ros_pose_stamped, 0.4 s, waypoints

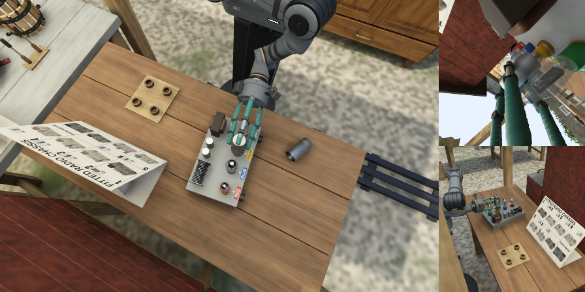R 534 171 158, 98 15 -15, -15 -2 -99, 57. Base. Camera 743 240 820, -24 -17 -95, -46 89 -4
pose: {position: {x: 0.5341, y: 0.1713, z: 0.1577}, orientation: {x: -0.576, y: 0.495, z: -0.423, w: 0.494}}
gripper: {position: 0.0568}
base: {forward: 0.0000, left: 0.0000, turn_left: 0.000}

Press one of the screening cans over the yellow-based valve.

pose: {position: {x: 0.5345, y: 0.1710, z: 0.1256}, orientation: {x: -0.579, y: 0.497, z: -0.420, w: 0.492}}
gripper: {position: 0.0456}
